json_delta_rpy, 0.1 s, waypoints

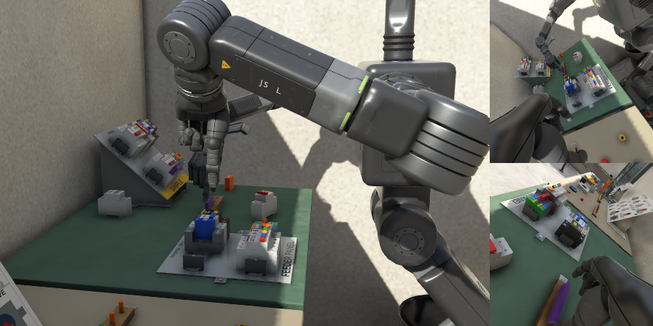R 464 -151 66, 0 0 -100, 0 100 0, 55, tips 15 -1 125, 15 95 126, 6 44 74, -9 40 66, -21 39 60. L 313 435 283, 0 -1 -100, -17 99 -1, 33, tips 15 -13 124, 15 -79 125, 7 -43 74, -10 -41 66, -21 -39 60. Base. Camera 160 1099 458, 16 -96 -23, -99 -16 1

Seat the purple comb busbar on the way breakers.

{"right": {"position": {"x": -0.5, "y": -2.1, "z": -9.6}, "rotation": {"roll": 0.1, "pitch": 0.2, "yaw": -0.4}, "grip": 0.57, "thumb": {"thumb_x": -0.1, "thumb_y": 0.3, "thumb_z": 0.3}, "index": {"index_x": -0.1, "index_y": -1.5, "index_z": 0.3}, "middle": {"middle_x": 1.2, "middle_y": 0.0, "middle_z": 0.1}, "ring": {"ring_x": -0.2, "ring_y": 0.1, "ring_z": -0.6}, "little": {"little_x": 0.2, "little_y": 0.0, "little_z": 0.0}}, "left": {"position": {"x": -0.5, "y": 0.7, "z": -0.1}, "rotation": {"roll": -0.2, "pitch": 0.1, "yaw": -0.3}, "thumb": {"thumb_x": 0.0, "thumb_y": -0.2, "thumb_z": 0.0}, "index": {"index_x": 0.0, "index_y": 0.3, "index_z": 0.0}, "middle": {"middle_x": 0.0, "middle_y": 0.0, "middle_z": 0.1}, "ring": {"ring_x": 0.0, "ring_y": 0.1, "ring_z": -1.5}, "little": {"little_x": -0.6, "little_y": -0.1, "little_z": -0.5}}, "base": {"forward": -0.1, "left": -0.3, "turn_left": 0.0}}
